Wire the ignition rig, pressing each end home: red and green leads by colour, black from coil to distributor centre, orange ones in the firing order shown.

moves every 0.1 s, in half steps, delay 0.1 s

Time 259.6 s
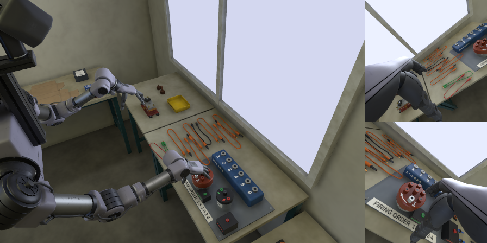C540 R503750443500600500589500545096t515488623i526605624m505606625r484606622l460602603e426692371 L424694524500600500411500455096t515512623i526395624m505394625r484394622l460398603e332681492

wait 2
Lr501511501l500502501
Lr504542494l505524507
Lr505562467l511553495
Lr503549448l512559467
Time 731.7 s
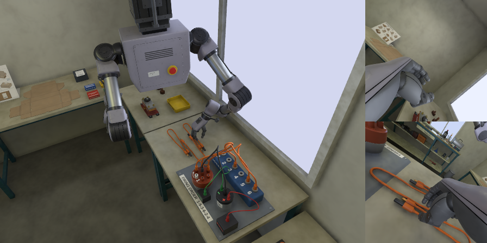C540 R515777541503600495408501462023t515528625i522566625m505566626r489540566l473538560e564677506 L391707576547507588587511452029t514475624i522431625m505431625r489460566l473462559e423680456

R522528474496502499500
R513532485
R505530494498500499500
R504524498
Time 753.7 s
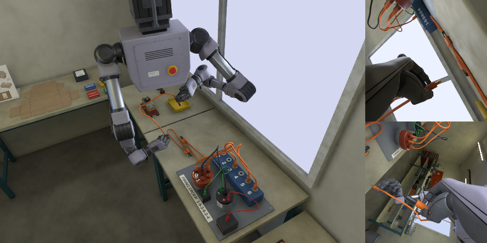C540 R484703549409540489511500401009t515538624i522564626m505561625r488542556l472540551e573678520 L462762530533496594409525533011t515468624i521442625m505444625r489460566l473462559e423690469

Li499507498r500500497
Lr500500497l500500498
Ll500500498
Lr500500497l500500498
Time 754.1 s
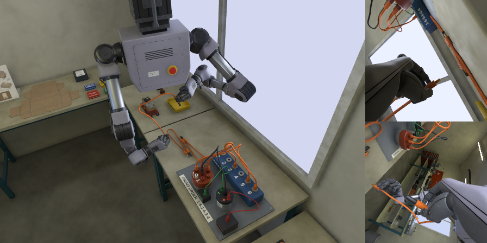C540 R484703549409540489511500401009t515538624i522564626m505561625r488542556l472540551e573678520 L462762530533496594409525533009t516466624i522441625m505444625r489460562l473462556e423690469

hold
Lt501484495r500499497l500499498
hold
hold
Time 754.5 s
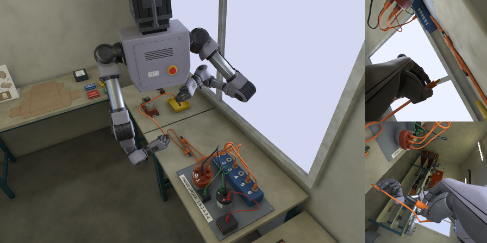C540 R484703549409540489511500401009t515538624i522564626m505561625r488542556l472540551e573678520 L462762530533496594409525533009t515466624i522441625m505444625r488459558l473461553e423690469

R502514489499498502500t504529486i499484494m500484493r500501500l500501499 L500498484499502502500m500509496r500499499l500499498
R505530475t504527487m500485493 L502494467496502502500
R508548457497496503500t504526488i499486495m500486493 L502490446493502505500
R512556447495496503500t503525489m500486494 L502488439492502506500
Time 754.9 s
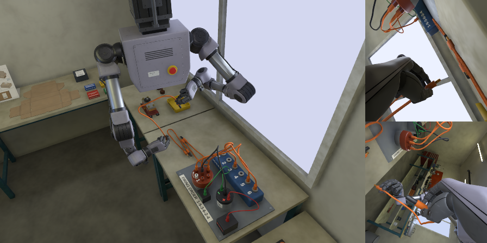C540 R485707546409539488512499401009t515538624i522563625m505561626r488543556l472540550e572678517 L462762526534498594409524533009t515466624i522441625m505444625r488458557l472460551e423689467

R511568438495494503500t503524490m500487494 L502486430491504508500
R512570434496494505500i499487496 L503484426489504507500
R511568435497494503500 L503484429489504507500
R511560441496496502500t503524490 L504486434489504507500
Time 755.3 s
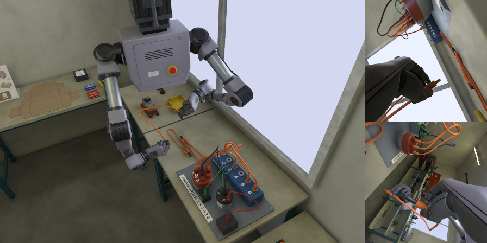C540 R487721534408535484516496401009t515538624i522563625m505561626r488543556l472540550e566676506 L463759512536506593409522534009t515466624i522441625m505444625r488458556l472460551e423681457

R509552450496496502500 L501488443492504506500
R507542458 L501488453493504505500
R503534469499496502500 L500490466495504503500
R504524477 L502492476496502502500
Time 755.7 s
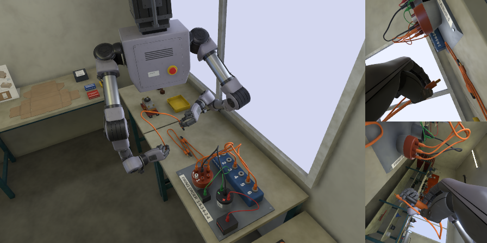C540 R489730525408533481518495402009t515538624i522563626m505561626r488543556l472540550e561674500 L463757502538513592409521535009t515466624i522441625m505444625r488458556l472460551e423674451

R502512489 L500496487
R502504494 L501500496499500502500
Rt503523491i499488496
hold
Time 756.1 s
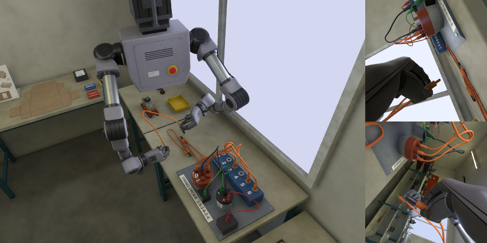C540 R489733521408533480519494402009t515538624i522563626m505561626r488543556l472540550e559674498 L463756499538515591409520535009t515466624i522441625m505444625r488458556l472460551e423671449

hold
B500500501
B500500509
B500500525
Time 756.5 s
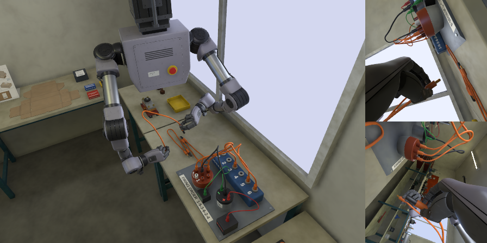C540 R489733521408533480520494402010t515538624i522563625m505561626r488543556l472540550e559674498 L464756499538515591408520535009t515466624i522441625m505444625r488458556l472460551e423671449

B500500543
B500500557
B500499566
B500499571
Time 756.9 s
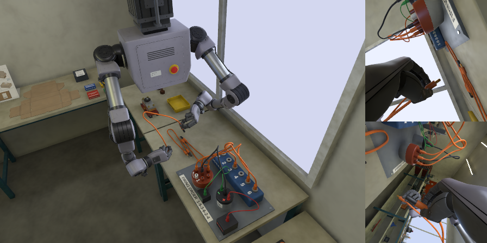C540 R489733524411533468532494405010t515538624i522563625m505561626r488543556l472540550e562674508 L467756499527515595405520523009t515466624i522441625m505444625r488458556l472460551e431671445

B500499568
B500500561
B500500546
B500500529
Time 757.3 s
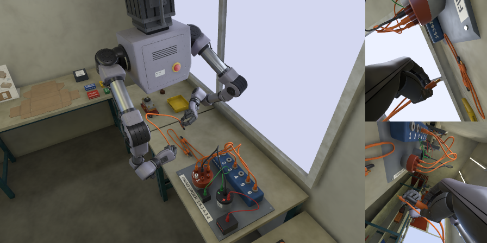C540 R489733529418533453549494413010t515538624i522563625m505561626r488543556l472540550e563674527 L472756499509515598402520505009t515466624i522441625m505444625r488458556l472460551e447671440

hold
hold
hold
hold
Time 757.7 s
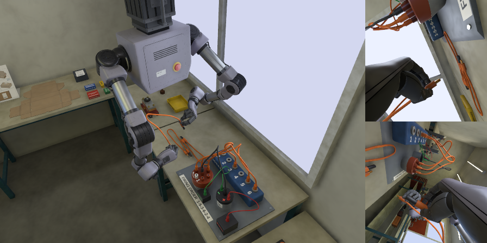C540 R489733530420533450551494414010t515538624i522563625m505561626r488543556l472540550e563674532 L472756500505515599402520502009t515466624i522441625m505444625r488458556l472460551e451671439

hold
R515506489499496502500 L510496482502502501500
R532514478497490503500 L521494460502506501500
R551522465496486505500 L535490435503508503500
R562526458496482507500 L540486423506508502500
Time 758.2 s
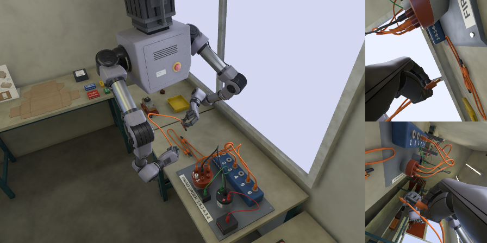C540 R493735526422531446555494417010t515538624i522563625m505561626r488543556l472540550e563674532 L476755494508515599402519505009t515466624i522441625m505444625r488458556l472460551e451670438

R574528453496480507500 L545482414506510502500
R580530450493478508500 L547480408505512504500
R582530447493478508500 L548480407505512504500
R585528444493478508500 L550480405506514502500
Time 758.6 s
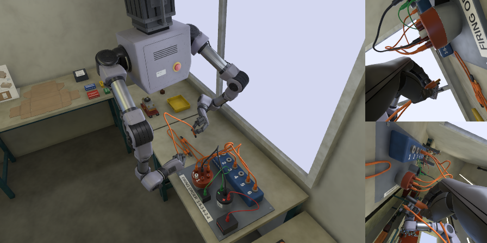C540 R509741517429525435566495425010t515538624i522563625m505561626r488543556l472540550e566671532 L485751477514511598402516513009t515466624i522441625m505444626r488458556l472460551e451667435

R588526444493478505500 L548480410506514502500t501483494i499508497m500510495r500499499l500499500
R588524446493478505500 L552478415503514503500
R590522448492478506500 L556480422502512501500t502481493i499509497m500511495
R591520446492478506500 L566482430500512503500t502483494i499508497m500510495
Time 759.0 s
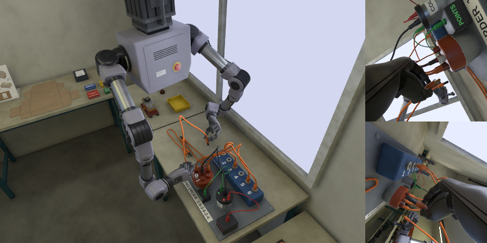C540 R527746505438518424577495436010t515538624i522564625m505560626r488543556l472540550e567669531 L496747458523508597403514522008t515466624i521441625m505444626r488457556l472460551e451665434

R592518448492478503500 L575490446499514504500
R590516448492478503500 L588498459496516507500t502481493i499509497m500511495
R581512451492480503500 L589512492498516511500t502478492i499510496m500512494
R566512459493482505500 L581520519503514515500t502477491i499511496
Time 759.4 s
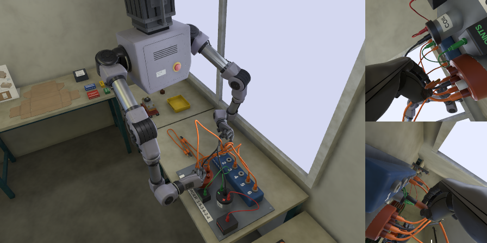C540 R546749494449510414586494449010t515538624i522564625m505560626r488543556l472540550e568668531 L512745448532510594405511531008t515466624i521441625m505444626r488457556l472459551e455665436

R542514476495484506500 L555522531507512516500
R520516489493488508500 L529518528511512515500
R505516497493492508500 L510512516511510512500t502481493i499509497m500511495
R500512500495494506500 L502506507506508508500t501484495i499507498m500509496
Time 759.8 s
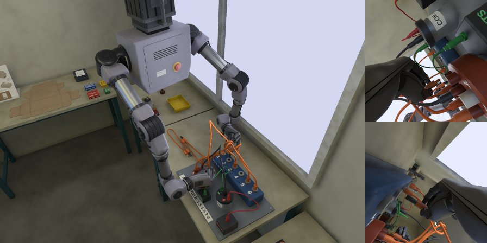C540 R554751489457504410590496457010t515538624i522564625m505560626r488543556l472540550e566670531 L522749453538509592408499539008t515466624i521441625m505445626r488457556l472459551e461666442

R500508503 L502502501503504505500
L500500500500502503500m500510496
R500500500502498501500 Li499508497
hold
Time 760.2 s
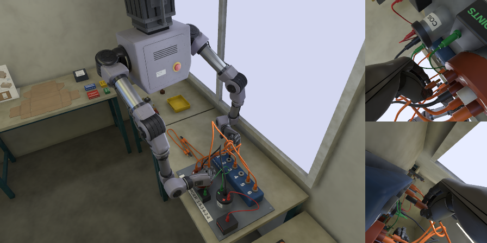C540 R554753489459501409591497459010t515538624i522564625m505560626r488543556l472540550e564673531 L522750453541508591409495541008t515466624i522441625m505445626r488457556l472459551e462665442

hold
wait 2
R500502500
R500504497
R500506494502500501500
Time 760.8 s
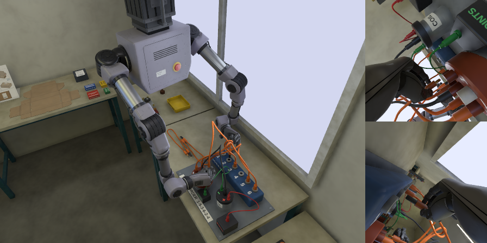C540 R554753489459502409591498459010t515538624i522564625m505560626r488543556l472540550e564673531 L522750453541508591409495541008t515466624i521441625m505445626r488457556l472459551e463665442

R500508494
R498508496500500503500
R498510499
R498510499
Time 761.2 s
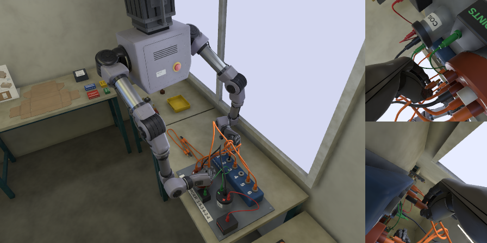C540 R554754488459502409591498459010t515538624i522564625m505560626r488543556l472540550e563674531 L522749453541508591409495541008t515466624i521441625m505445626r488457556l472459551e462665442

R500510500
R500510500
R503510500
R500510500
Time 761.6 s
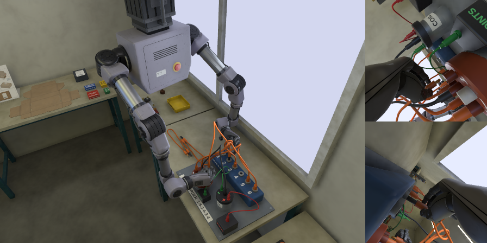C540 R554756488459501409591499459010t515538624i522563625m505560626r488543556l472540550e562675531 L522750453541508591409495541008t515466624i521441625m505445626r488457556l472459551e462665442

R500510500
R500510500
R502510501
R500512503
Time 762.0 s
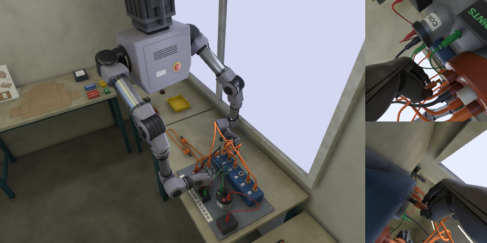C540 R554758488459501409591499459010t514537624i522563625m505560626r488543556l472540550e560677532 L522749453541508591409495541008t515466624i521441625m505445626r488457556l472459551e462665442

R500514503
R500500500500500500500
R502494501
R502494501500500500500
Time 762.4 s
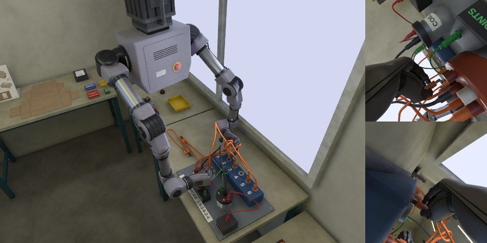C540 R554760488459501409591499459010t514537625i522563625m505560626r488543556l472540550e560678533 L522750453541508591409495541008t515466624i521441625m505445626r488457556l472459551e462665442

hold
hold
hold
Rt503526489i499487496m500487494l500500501
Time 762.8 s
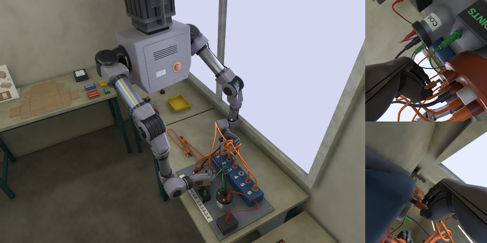C540 R554759488459501409591499459010t515537625i522563625m505560625r488543556l472540550e560678532 L522749453541508591409495541008t515466624i521441625m505445626r488457556l472459551e463665442

R502502501503500500500t506539479i498479492m500480490r500500501
R502508504t508545471i498475489m500476486
R500514506t508546470i498475489
R498518506i498475489r500500499
R498518506
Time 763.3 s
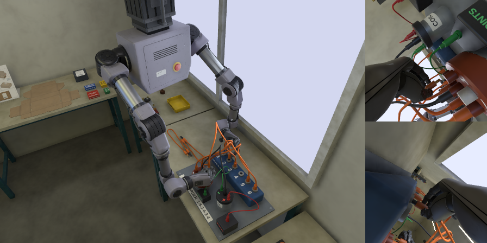C540 R554760488459502409591499459008t513538624i522563625m505560625r488543557l472540551e560678533 L522749453541508591409495541008t515466624i521441625m505445626r488457556l472459551e462665442

R499518507
R498520509
R497520510
R497522510
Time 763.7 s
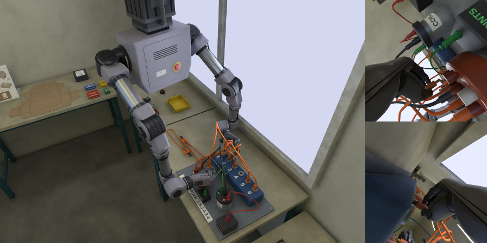C540 R554760487459500409591497459008t512538624i522562625m505560626r488543555l472540551e558680533 L523749453541508591409495541008t515466624i521441625m505445626r488457556l472459551e462665442

hold
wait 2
R492522512
hold
R491524513
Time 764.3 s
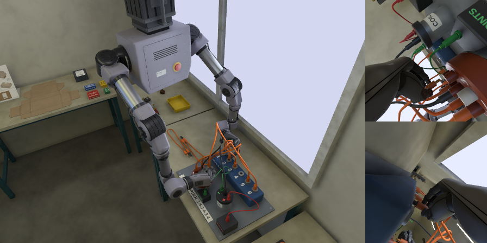C540 R554760487459500409591497459008t511538624i522562625m505560626r488543555l472540551e558680534 L523750453541508591409495541008t515466624i521441625m505445626r488457556l472459551e462665442

hold
R492522512
R494516510
R494516510
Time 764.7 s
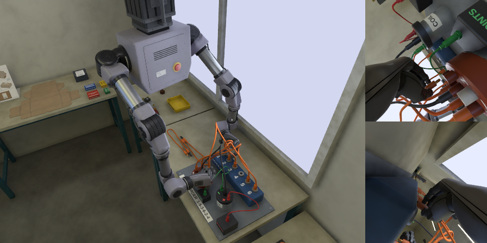C540 R554762488459501409591497459008t513539624i522563626m505560626r488543555l472540551e557681534 L523750453541508591409495541008t515466624i521441625m505445626r488457556l472459551e463665442

R492518512
R492518512
hold
hold
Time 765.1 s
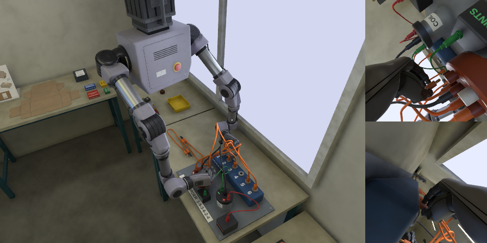C540 R554763488459501409591497459008t513539624i522563626m505560626r488543555l472540551e556682535 L523749453541508591409495541008t515466624i521441625m505445626r488457556l472459551e463665442

hold
R494516513
hold
R494518513
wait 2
L497502503
L496504502504500498500
L492508501505500497500
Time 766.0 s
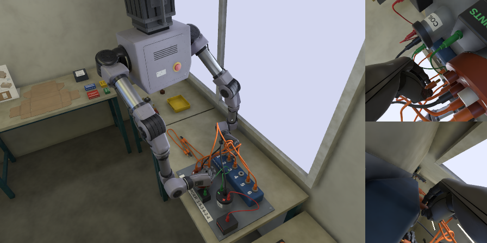C540 R554763488459501409591497459008t512539624i522563626m505560626r488543555l472540551e556682535 L523749453541508591409495541008t515466624i521441625m505445626r488457556l472459551e462665442

L490512502505500497500
L492510501504500498500
L493510502504500498500
L496510502
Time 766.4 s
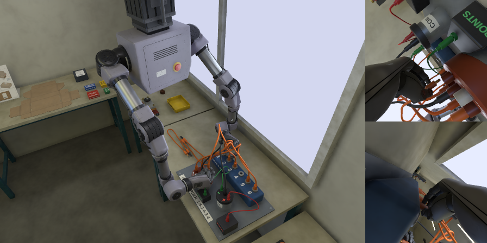C540 R554763488459501409591497459008t512539624i522563626m505560626r488543555l472540551e556683535 L522751452540504591409495541008t515466624i521441625m505445626r488457556l472459551e460670444

L497512503
L500510503
L497510503
L497512503
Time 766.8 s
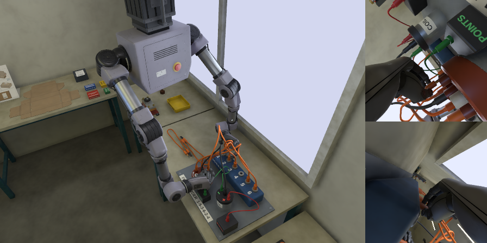C540 R554763488459501409591497459008t512539624i522563626m505560626r488543555l472540551e556682535 L521753452540503591409496541008t515466624i521441625m505445626r488457556l472459551e458673446

L497512503
L497512503t502480493i499509497m500511494
L496510505t503478492i499510497m500512494
Lt503476491i499511496m500513493
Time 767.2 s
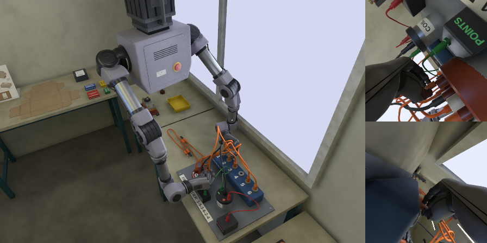C540 R554763488459501409591497459008t512539624i522563626m505560626r488543555l472540551e556683535 L522754452540503591409496541008t514466624i521442625m505445626r488457556l472459551e457676447

hold
hold
L496506505t504468485i499516493m500517490r500500501
L495512503t507456475i498522490m500524486
L495516503t507455474i498523489m500524485
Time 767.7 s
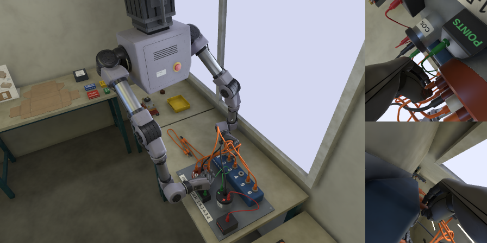C540 R554763488459501409591497459008t512539624i522563626m505560626r488543555l472540551e556683535 L522755452541503591409496541008t514466624i521442625m505445626r488457556l472459551e456677448

L493520505
L493520505i498523489m500525485r500500499
L490522505
L489522507t509454473i498523489
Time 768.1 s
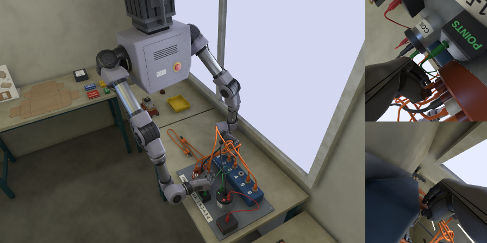C540 R554763488459501409591497459008t512539624i522563626m505560626r488543555l472540551e556683535 L522756452540502592409497540007t512466624i521443625m505445626r488457556l472459551e454680451

hold
L488522508
Lt510453473m500526484
hold
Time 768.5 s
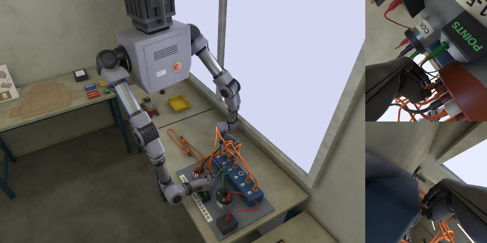C540 R554763487459501409591497459008t512538624i522563625m505560626r488543555l472540551e556683535 L522756451540502592408498540007t511466624i521444625m505445626r488457555l472459551e453682452

hold
Lt511451471i498524488m500527483
L485524511
L484524510t511450470
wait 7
L482524511
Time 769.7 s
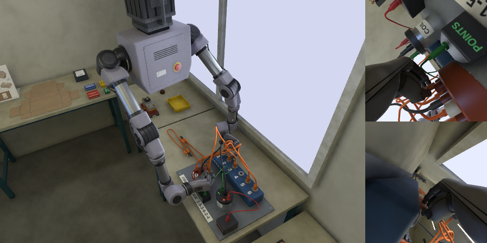C540 R554763487459501409591497459008t512538624i522563625m505560626r488543555l472540551e556683535 L522756451540502591409498540007t511466624i521444625m505445627r488457555l472459551e453682452

L481524513
L480526514
hold
hold
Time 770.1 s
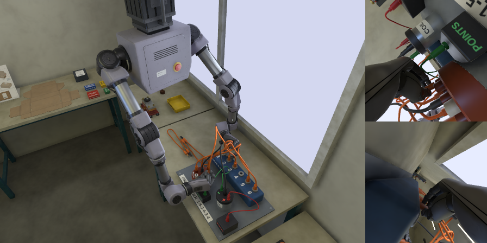C540 R554763487459501409591497459008t512538624i522562625m505560626r488543555l472540551e556683535 L522756451541502591409499541007t511466624i521443625m505445627r488457555l472459551e453682451

hold
L480528514
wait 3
L483520514t511453473i498524488m500527483r500500501
L484512513t507468486i499513494m500515490r500501504l500502503
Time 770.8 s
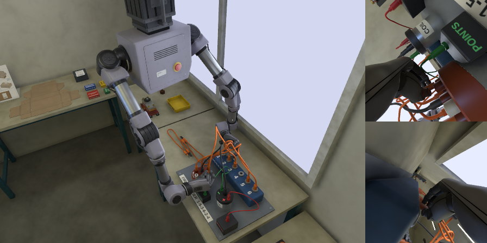C540 R554763487459501409591497459008t512538624i522562625m505560626r488543555l472540551e556683535 L522756451541502591409499541007t511466624i521443625m505445627r488457555l472459551e453682452

L484510513t504494498i500498499m500498497r500501506l500501504
Lt503507500i501492500m500490498r500502508l501502507
L486506507t503510500i501493499m500490498r500502507l500501505
L486498501499500502500t502510501i501494500m500493499l500501504
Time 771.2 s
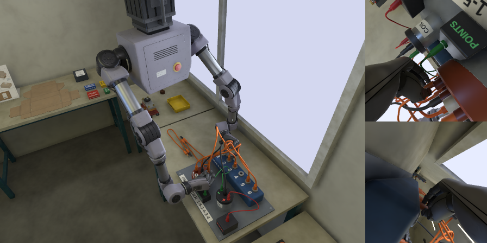C540 R554763487459501409591497459008t512539624i522563625m505560626r488543555l472540551e556683535 L521756452541503591409497541013t514465624i522438625m505438626r488459562l473461556e455678449

L488488495t500505501
L490488497i500499500m500500501
L493492499t499504500i500501500m500502500
Lm500502500
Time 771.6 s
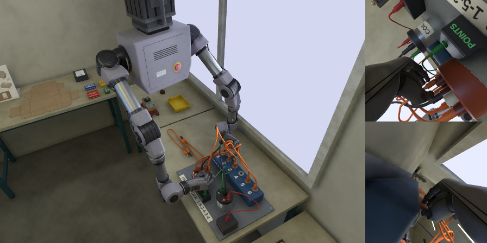C540 R554763487459501409591497459008t512539624i522563626m505560626r488543555l472540551e556682535 L519754451541504591409497541025t516472624i522432625m505432625r489460566l473462559e456675446

L496502505
Li500501500
Lt499502501
hold
hold
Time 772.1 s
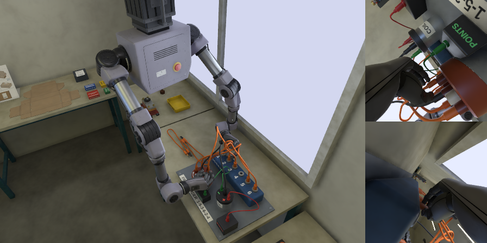C540 R554763487459501409591497459008t512539624i522563626m505560626r488543555l472540551e556682535 L518754451541504591409497541025t515473624i522433625m505434625r489460566l473462559e456674445

L497502503500500500500
L499502504497498500500
L506498500491492498500
L513494498486486498500
L510494498t500499500
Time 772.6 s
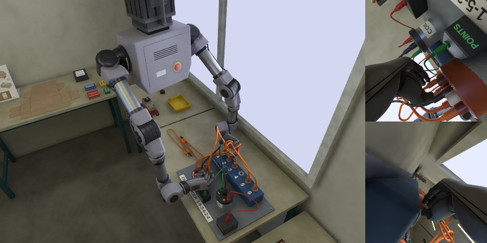C540 R554763488459501409591497459008t512539624i522563626m505560626r488543555l472540551e556682535 L519754451539506592408498539026t514474625i522433625m505434625r489460566l473462559e456674445

L503498500494496500500
hold
L497502503500500500500
L497502503
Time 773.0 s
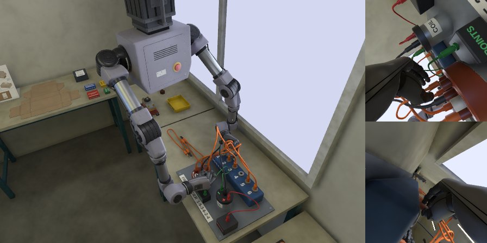C540 R554763487459501409591497459008t512539624i522563626m505560626r488543555l472540551e556682535 L520753450534511593406501534025t515474625i522433625m505434625r489460566l473462559e457672444

hold
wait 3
L498502506
L496502507
hold
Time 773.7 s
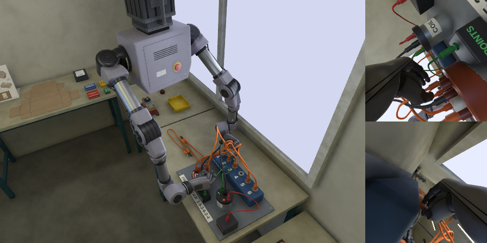C540 R554763488459501409591497459008t512539624i522563626m505560626r488543555l472540551e556682535 L520753450534511593406501535025t515473625i522433625m505434625r489460566l473462559e457673444

L497502503
hold
hold
L499502507
